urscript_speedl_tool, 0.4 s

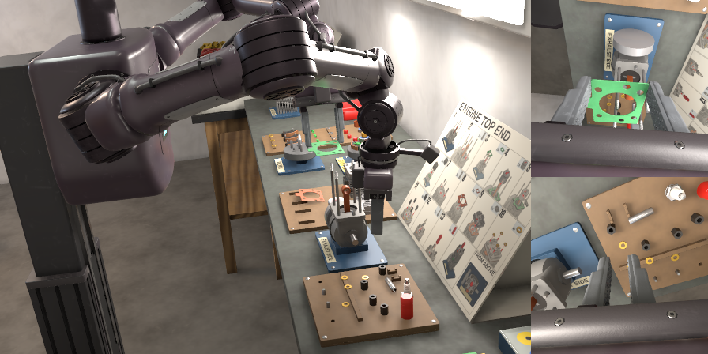R 150 513 986, -6 100 1, -18 0 -98, 17. L 81 418 1211, 1 96 -28, 100 1 9, 57. Base. Camera 630, -4 38 93, 99 11 0

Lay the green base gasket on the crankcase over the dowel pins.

speedl(in_tool([0.050, 0.075, 0.080, 0.20, -0.23, 1.77]), a=5) # right
rq_move(216) # right
speedl(in_tool([-0.123, 0.046, 0.051, -0.03, -0.03, 0.02]), a=5) # left
rq_move(130) # left
set_base([0.000, 0.000, 0.000])
